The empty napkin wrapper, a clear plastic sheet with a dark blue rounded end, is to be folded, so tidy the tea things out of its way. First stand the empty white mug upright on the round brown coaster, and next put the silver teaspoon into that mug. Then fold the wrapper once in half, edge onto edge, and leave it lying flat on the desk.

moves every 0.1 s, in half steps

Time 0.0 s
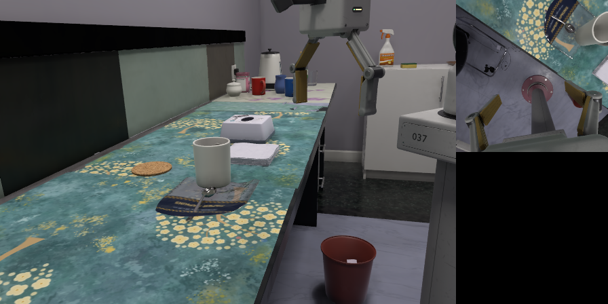C517 R542529404500600500453500588144

R500500500500500500460
R494502501500508500460
R486502502500522500460
R471506505498542501500
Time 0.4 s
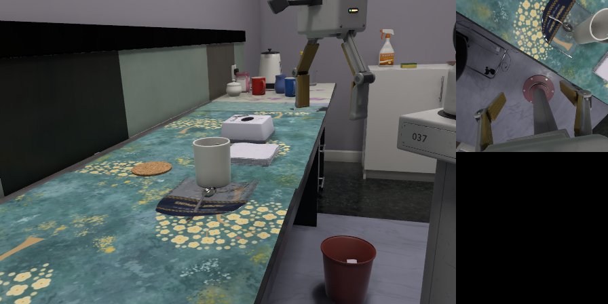C517 R540529404500600500460500592114

R458508509499558503460
R448510512497572504460
R443510512497578504460
R443510510497582504460
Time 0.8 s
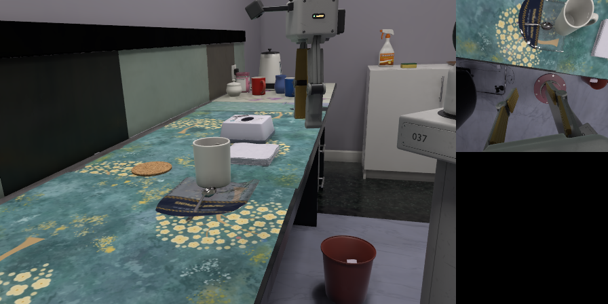C517 R532531406498600499502501600063

R441512511497582504460
R442512513497582504460
R442512513496580502460
R442510513496582502460
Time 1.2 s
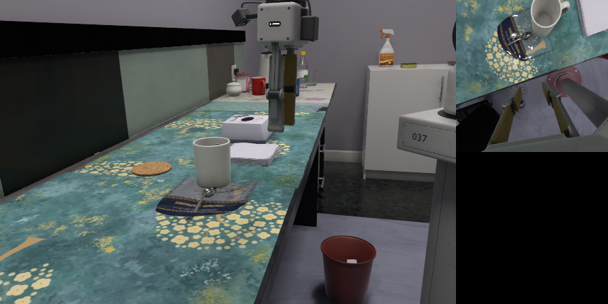C517 R521533408496600498549503587039

R442510513495582503469
R442512513495582504500
R441512511495582504500
R441512511495580503500
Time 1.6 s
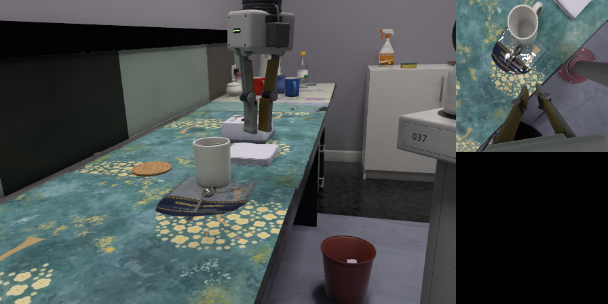C517 R511535410494600498584506553020

R441510511495582503500
R440512514493582503500
R439516512493582503500
R434532514494578501500
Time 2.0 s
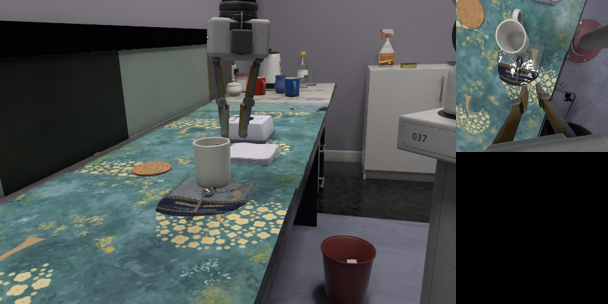C517 R501537413492600497599508507020

R426556513496574497500
R426582513499558494500
R433598513500540491500
R448592512500522491500
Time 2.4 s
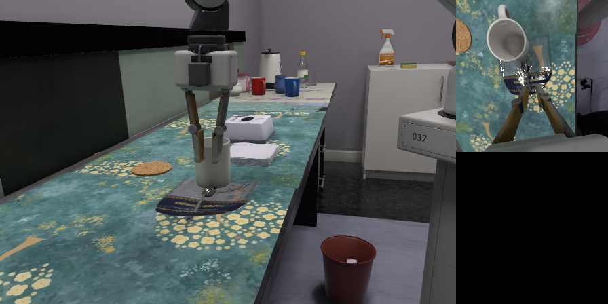C517 R488551415496600499596504474020

R466574508501510493500
R481544502
R491522500
hold
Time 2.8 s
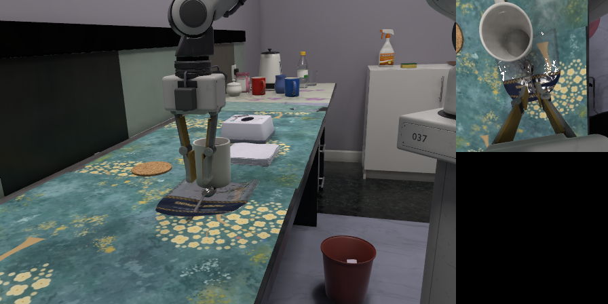C517 R485559416499600499596501471020

hold
hold
R500502500
R500512500
R500526500501498497500
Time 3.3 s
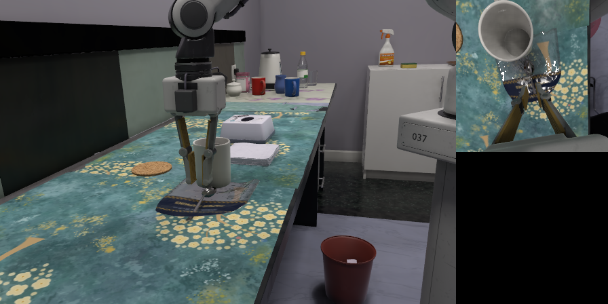C517 R485560416498600499596501471020

R500542500
R500550500
R500548500
R500536500
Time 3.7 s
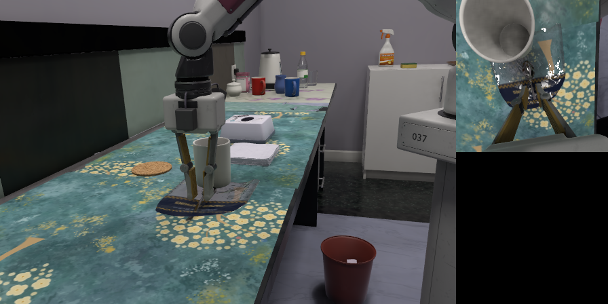C517 R485568416500600500596500472020

R500520500500500500500
hold
R500502500
R500500500500500500480
hold
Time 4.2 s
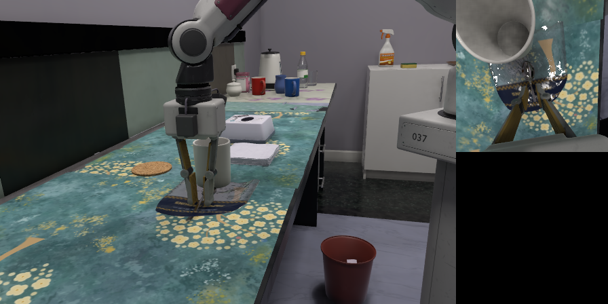C517 R485570416500600500596500472020

hold
hold
hold
hold
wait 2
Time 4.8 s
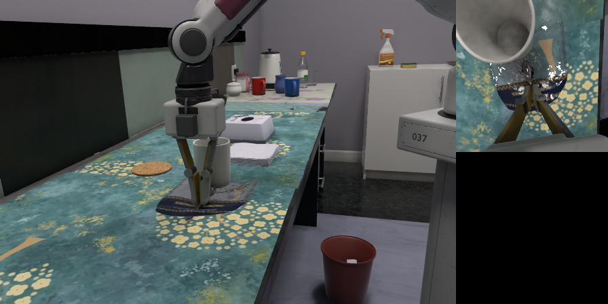C517 R485570416500600500596500472005

R498496501507492501500
R496490500515482504500
R491484495525466506500
R487482495529452506500
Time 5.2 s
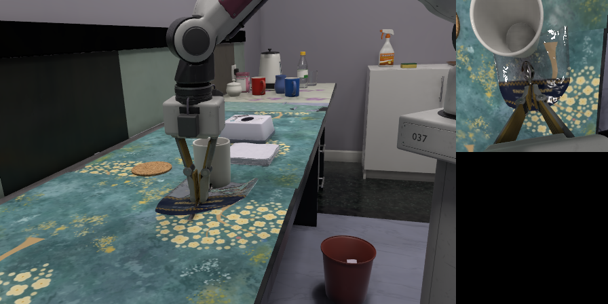C517 R484568416497600509599504485005

R481482493531438505500
R479486494528430502500
R479488493522426500500
R479490493519426498500
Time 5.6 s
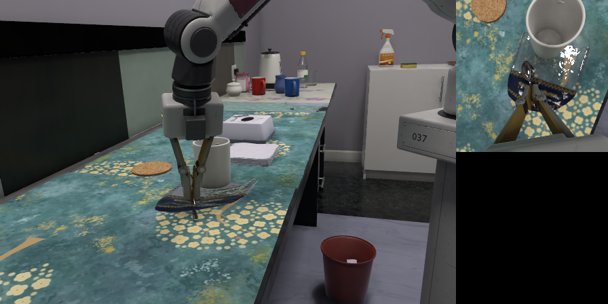C517 R480565415489597522596505527005

R481492489515424499500
R483492488513424500500
R485494487510422502500
R486494485508422503500
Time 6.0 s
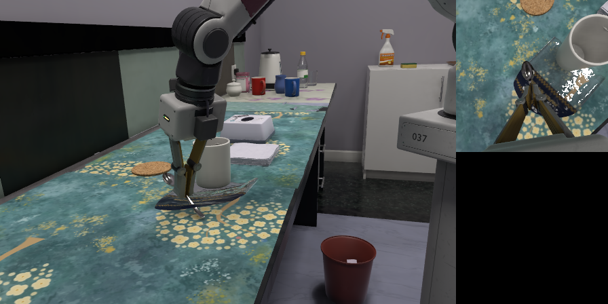C517 R477564412479595522574501568005

R488498484504422505500
R489496483504424505500
R491496482502424504500
R496496482502424504500
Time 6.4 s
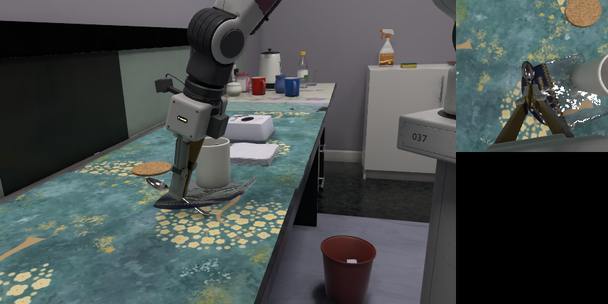C517 R475564409468594512535500594005

R497496484500428504500
R499498485500434504500
R500498487500440504500
R501498488499446503500
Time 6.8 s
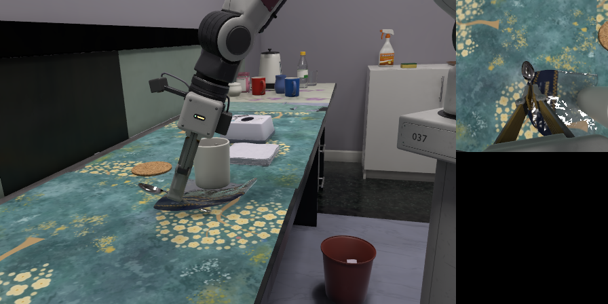C517 R475563407464593499497500600005

R502500490499450503500
R501498488499452503500
R503500488499452503500
R504498489500452500500
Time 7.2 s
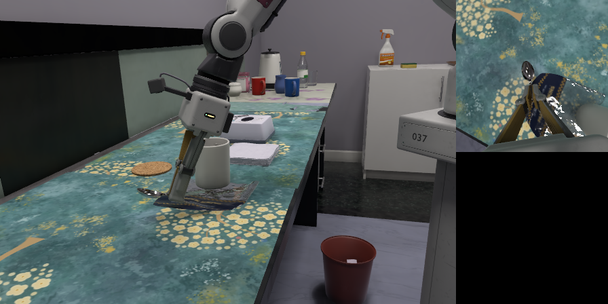C517 R476563405465593488468500595005

R505500491500452500500
R504500489500450500500
R506500490500448500500
R506500490500444500500
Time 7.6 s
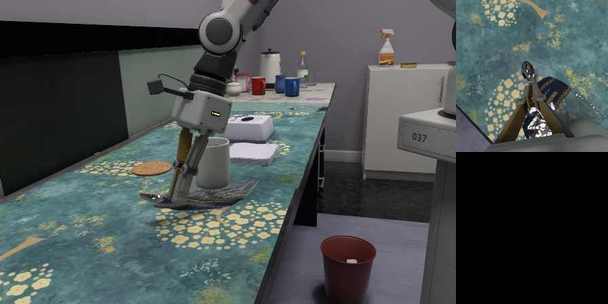C517 R477563403470593478442500581005

R510500489500438500500
R512500488498432501500
R513500489498428501500
R514498491498430501500
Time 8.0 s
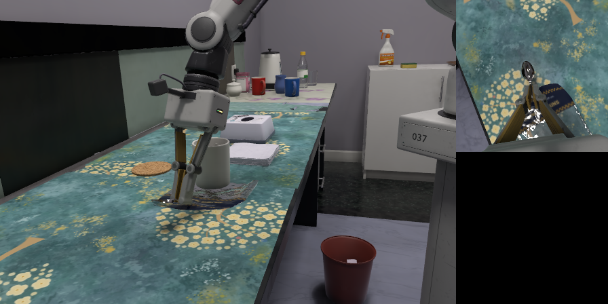C517 R478563401481593468415500552005

R513500494500440500500
R509498491500456500500
R491478444500474500500
R470454388500488500500
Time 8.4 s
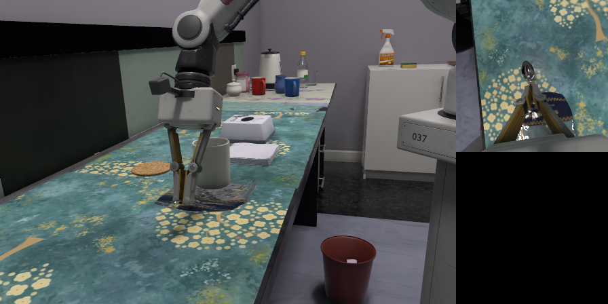C517 R479561396489593464404500529005

R468452382
R480470427
hold
hold
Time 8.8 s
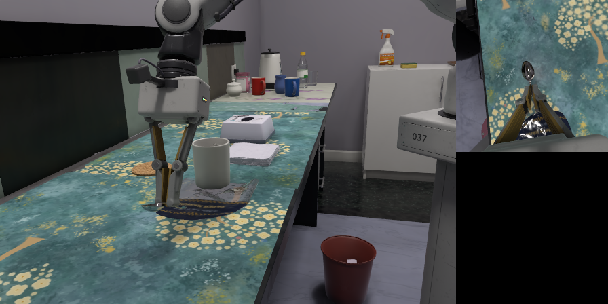C517 R475556384490593464404500528005

hold
hold
R507502497505490502500
R519504493511478504500
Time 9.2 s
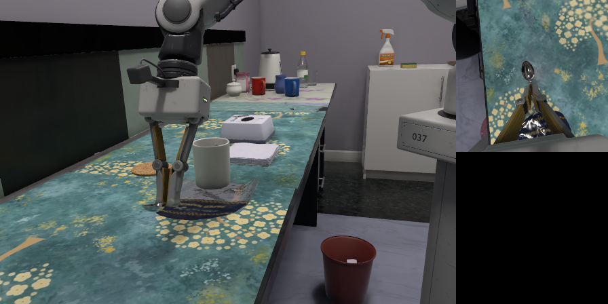C517 R476556383490593465403499526005

R533508486518464505500
R544512485525454506500
R553516481529446506500
R557516481532440507500
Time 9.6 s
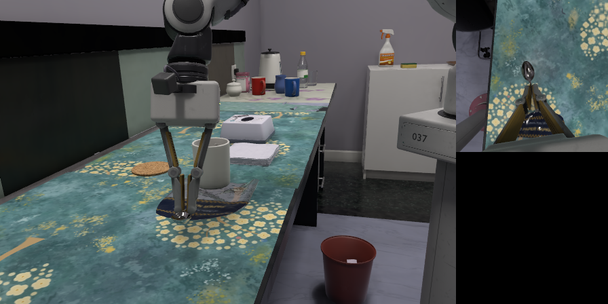C517 R484558381495597477400494497005

R557516479532438507500
R555516480532440507500
R549528483530446503500
R540542485526454499500
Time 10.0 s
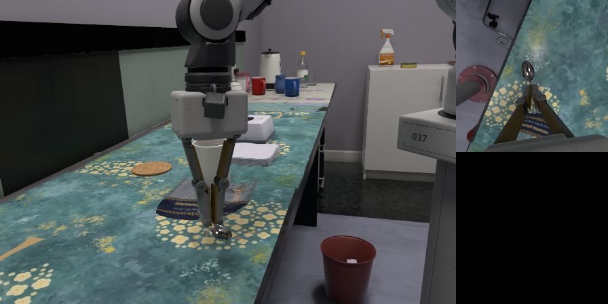C517 R493562377497600494408495462005

R524550490518470496500
R511546495509486496518
R504530498
hold
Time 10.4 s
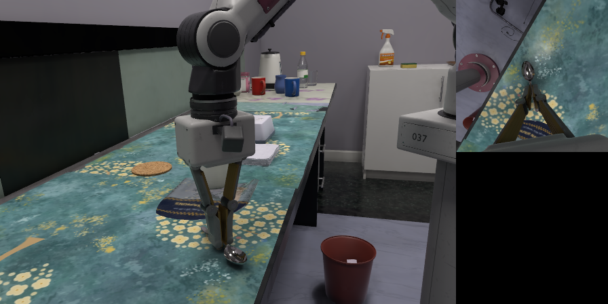C517 R495569376500600500412500453005

R500504500
hold
hold
hold
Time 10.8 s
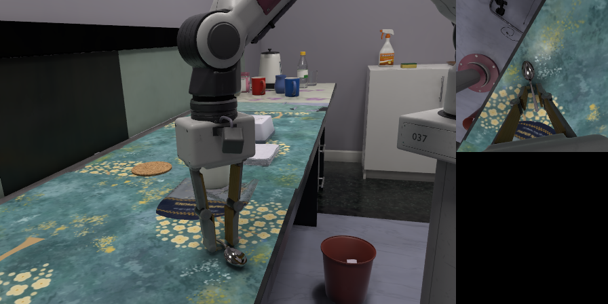C517 R495570376500600500412499453024

hold
hold
R500480500
R500456500498500505500
R500422500495500509500
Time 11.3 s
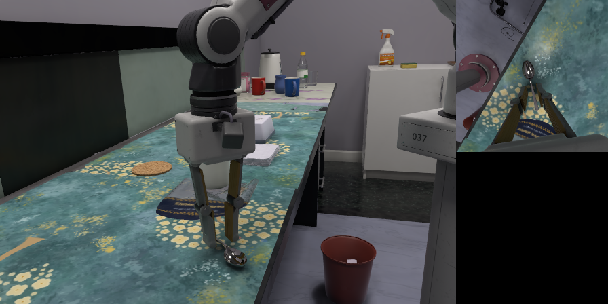C517 R495567376499600499412499453024

R502400504493502512540
R502386519491510513540
R504388540488522512540
R503410570485540510540
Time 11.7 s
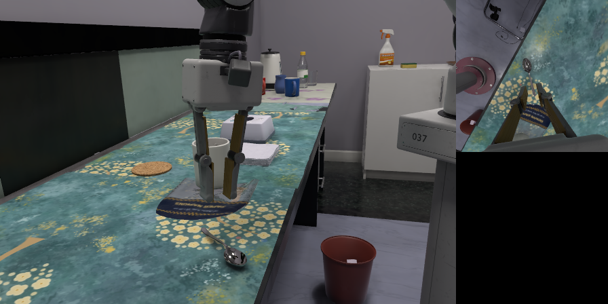C517 R495548379491599494410489458026

R502436597482556504540
R500462615480568501540
R499476623479572499540
R500486624479574497540
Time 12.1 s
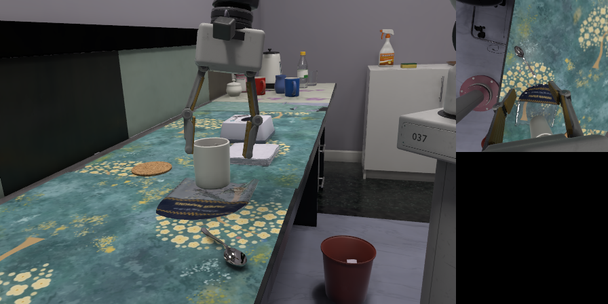C517 R496540397485598487401484495094

R501488626480574496522
R501488626480574496500
R501488626480572496500
R501488626480572496500
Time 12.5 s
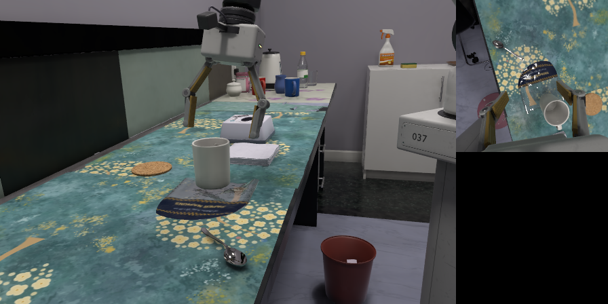C517 R496537419480596482409488541115

R501490626480572496500
R499490623481570498500
R499494612483566497500
R495506582488550497500
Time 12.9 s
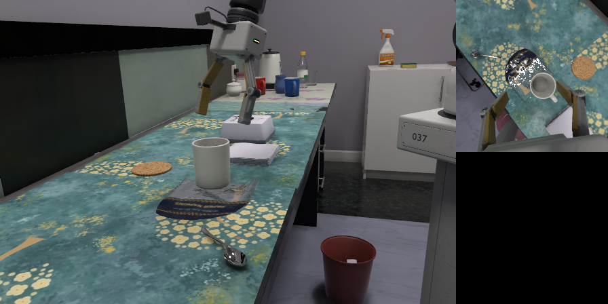C517 R496536440473594480434497575115

R494520547493532499500
R494520521497514499500
hold
hold
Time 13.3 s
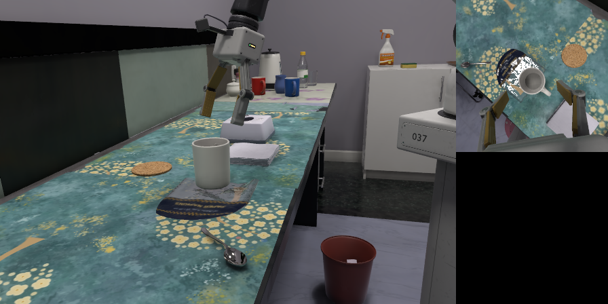C517 R495538447471594481446501584116

hold
hold
hold
R496518495500500500497
R489538492
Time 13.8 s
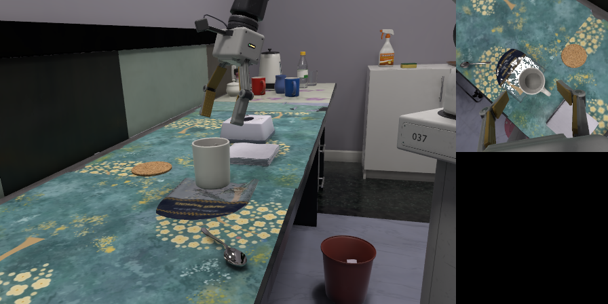C517 R495539447471594481446500584115

R480568485
R474586484
R473592482
R476586483
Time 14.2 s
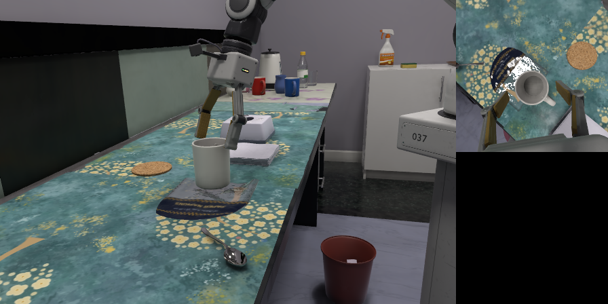C517 R491552444472594481446501584113

R480566487
R487548491
hold
R496510497
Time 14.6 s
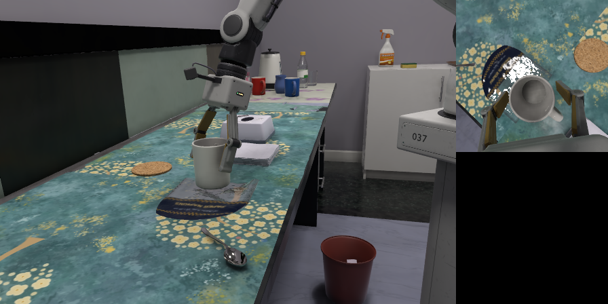C517 R488562442472594481446500584113

hold
R500500500500500500460
R500500500500500500460
R500500500500500500460
hold
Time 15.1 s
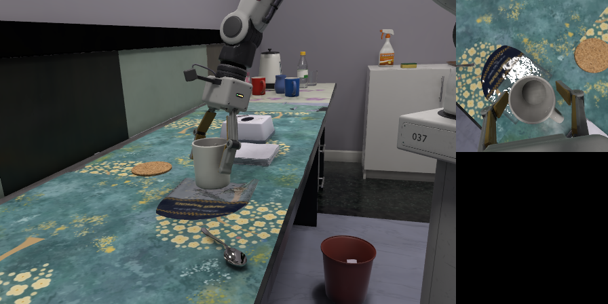C517 R488562442471594481446500584111

R500500500500500500460
R500500500500500500460
R500500500500500500490
R500500500500500500490
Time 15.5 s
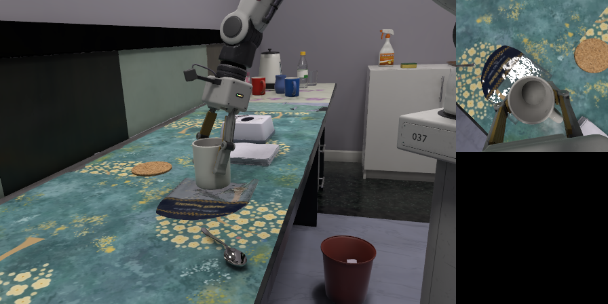C517 R488562442471594481446500584076

R500500500500500500490
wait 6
R497484504
R492468506
R470452521500504500500
R448448539500510500500
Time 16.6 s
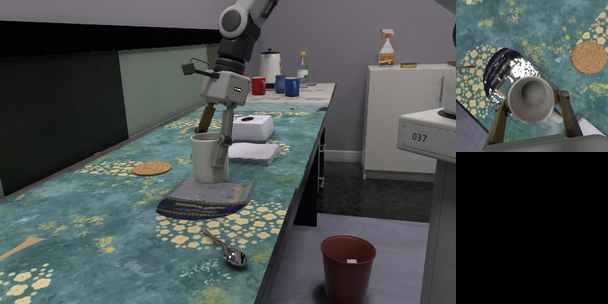C517 R487558443471594481446500584076

R423462557500516500500
R406478568500518500500
R398494574501520502500
R394498576501522502500
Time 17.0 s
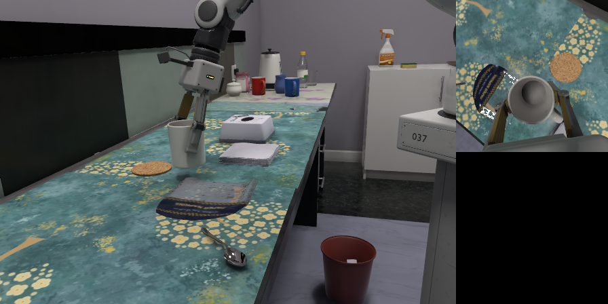C517 R472553454470594484454501589076

R395500577501522502500
R396502575501520502500
R410516566501518502500
R428530553501514502500
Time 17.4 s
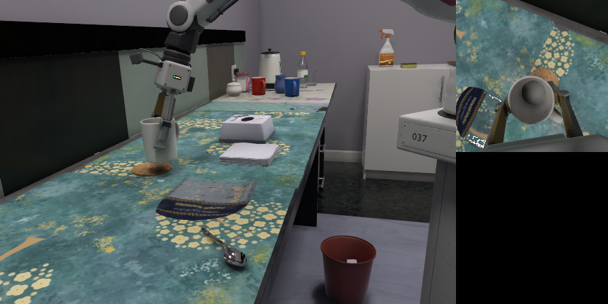C517 R454554467469594488466501594076

R456538533
R478534515
R493522503
hold
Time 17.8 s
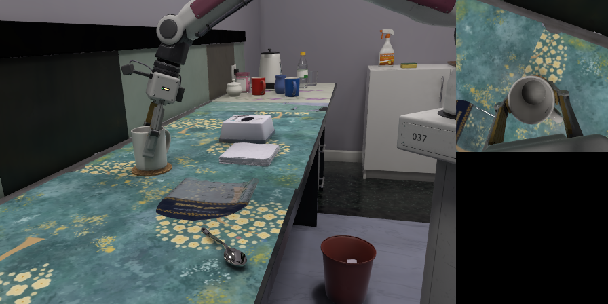C517 R449560471468594489469501595076

hold
hold
R500502500500500500532
hold
hold
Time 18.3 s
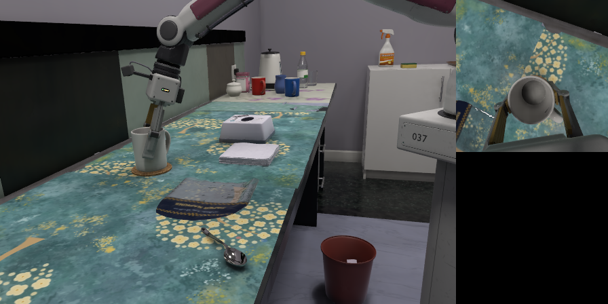C517 R449560471468594489469500595077

hold
hold
hold
R504490500
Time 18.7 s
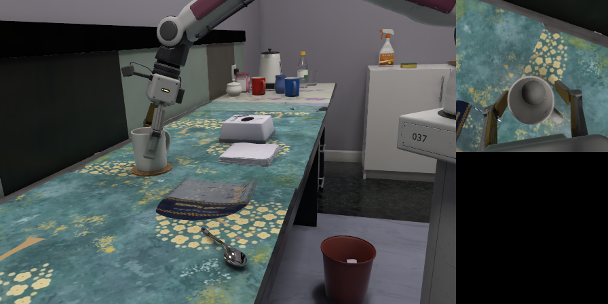C517 R449561471468594489469500595109

R511470504
R521440506
R529412510
R538392510500500500460
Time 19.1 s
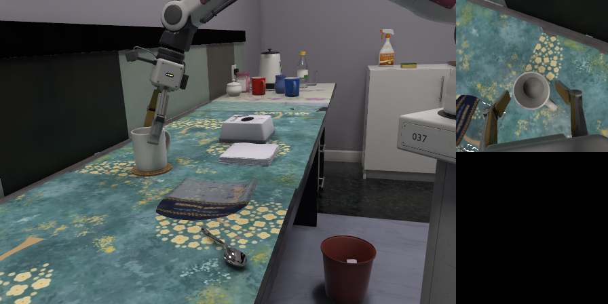C517 R452550472467594489469500595109

R543382510499502498460
R546404484496512495460
R547446442489530487460
R550486402485544483460
